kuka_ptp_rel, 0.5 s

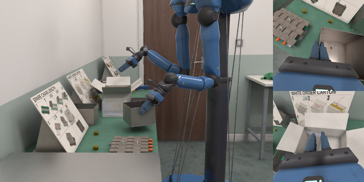R joints 22 -12 137 24 -75 156, 485 -287 266, 82 9 -57, 11 -99 0, 19. L joints 21 -15 117 13 -57 162, 485 330 124, 72 8 -68, 10 -99 -1, 7. Torso joints 791. Base. Camera 819 1713 512, -21 -96 -19, -98 22 -1

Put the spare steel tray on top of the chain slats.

R: PTP_REL {A1 -0.21, A2 0.20, A3 -0.23, A4 -0.20, A5 0.03, A6 0.15}
L: PTP_REL {A1 0.13, A2 0.36, A3 -0.45, A4 0.41, A5 -0.26, A6 0.02}
L: GRIP(0.0)
SET_base({forward 41.2, left 58.6, turn_left -8.33})
